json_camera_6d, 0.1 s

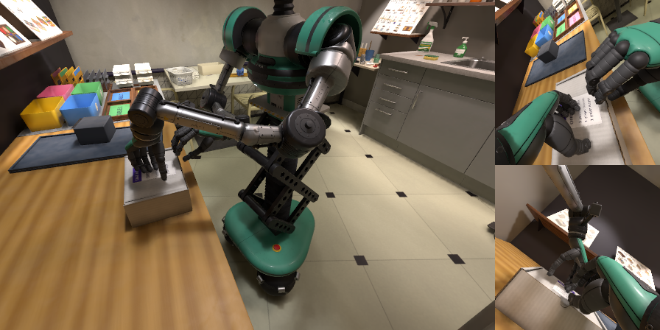R -190 -32 672, -69 72 -4, -46 -49 -74, 20, tips 15 29 125, 21 64 125, 4 64 125, -12 65 122, -27 67 109. L -246 16 633, 7 87 48, 66 32 -68, 57, tips 15 -10 124, 21 -83 126, 4 -83 125, -12 -84 121, -27 -86 109. Base. Camera 1291, 0 -82 -57
{"right": {"position": [-0.190, -0.032, 0.672], "rotation": [0.560, 0.489, -0.669, -0.463, -0.485, -0.742], "gripper": 0.020, "thumb": [0.015, 0.029, 0.125], "index": [0.021, 0.064, 0.125], "middle": [0.004, 0.064, 0.125], "ring": [-0.012, 0.065, 0.122], "little": [-0.027, 0.067, 0.109]}, "left": {"position": [-0.246, 0.016, 0.633], "rotation": [0.748, -0.367, 0.552, 0.659, 0.318, -0.682], "gripper": 0.057, "thumb": [0.015, -0.010, 0.124], "index": [0.021, -0.083, 0.126], "middle": [0.004, -0.083, 0.125], "ring": [-0.012, -0.084, 0.121], "little": [-0.027, -0.086, 0.109]}, "base": [0.000, 0.000, 0.000]}

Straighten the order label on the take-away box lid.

{"right": {"position": [-0.191, -0.054, 0.689], "rotation": [0.710, 0.422, -0.564, -0.409, -0.404, -0.818], "gripper": 0.026, "thumb": [0.015, 0.026, 0.125], "index": [0.021, 0.068, 0.125], "middle": [0.004, 0.068, 0.125], "ring": [-0.013, 0.069, 0.122], "little": [-0.027, 0.070, 0.109]}, "left": {"position": [-0.247, 0.018, 0.633], "rotation": [0.753, -0.367, 0.546, 0.652, 0.304, -0.695], "gripper": 0.060, "thumb": [0.015, -0.010, 0.124], "index": [0.021, -0.083, 0.126], "middle": [0.003, -0.088, 0.126], "ring": [-0.012, -0.084, 0.121], "little": [-0.028, -0.086, 0.110]}, "base": [0.000, 0.000, 0.000]}
